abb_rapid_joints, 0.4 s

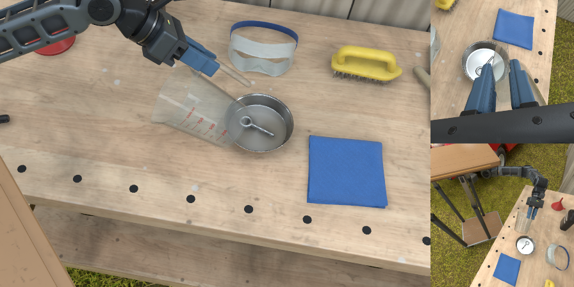R joints 26 91 72 86 74 58 -6, 445 -674 1128, -51 -60 -62, -86 37 36, 22. Torso joints 263. Camera -69 -303 1917, 40 -31 -86, -57 -82 3
MoveAbsJ [26.0,90.6,72.3,86.3,73.6,58.3,-6.2], vmax, fine, tool0;
g_MoveTo 21.8;
Set_torso [262.8];

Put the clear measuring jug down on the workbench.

MoveAbsJ [24.1,98.4,77.4,87.3,73.0,67.8,-16.5], vmax, fine, tool0;
g_MoveTo 0.4;
